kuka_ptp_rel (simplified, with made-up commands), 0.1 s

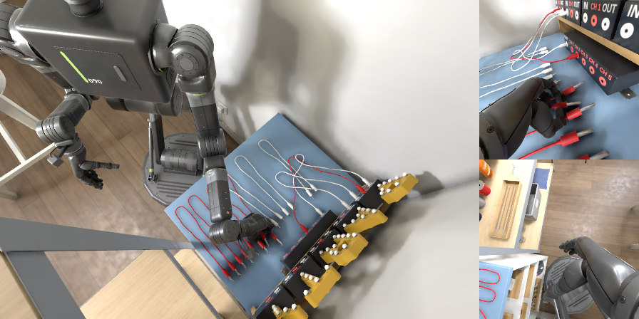R joints -15 8 -19 141 5 -101 90, 263 -88 122, 4 70 -72, 53 -62 -58, 96, tips 15 -12 123, 21 106 124, 4 106 125, -13 107 122, -28 104 102. L joints 15 7 14 76 -41 -95 130, 388 488 -3, 27 32 -91, 76 -65 0, 1, tips 17 -34 106, 23 -57 108, 6 -44 64, -10 -41 57, -22 -41 51. Torso joints 362. Base. Camera 449 380 940, -35 -1 -94, -11 99 3

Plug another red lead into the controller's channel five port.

L: PTP_REL {A1 0.11, A2 0.10, A3 0.06, A4 0.81, A5 -0.02, A6 -0.65, A7 -0.69}
L: GRIP(0.0)
